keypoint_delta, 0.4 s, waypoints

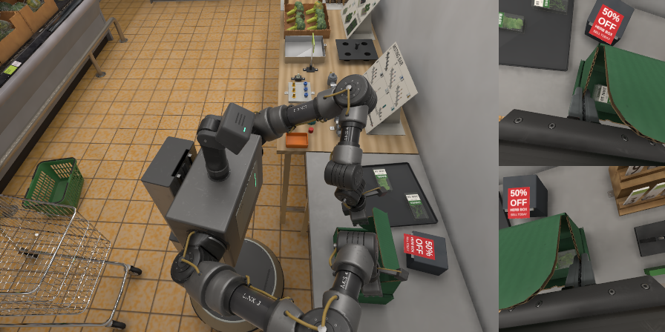R 325 927 256, 40 92 -3, -8 0 -100, 2. L 339 929 468, 39 92 -3, -6 0 -100, 2. Base. Camera 1961, -4 79 61, 100 5 0

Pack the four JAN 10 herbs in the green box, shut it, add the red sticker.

R449546512558463484556465494 L448544496559465506556466497 B500500500
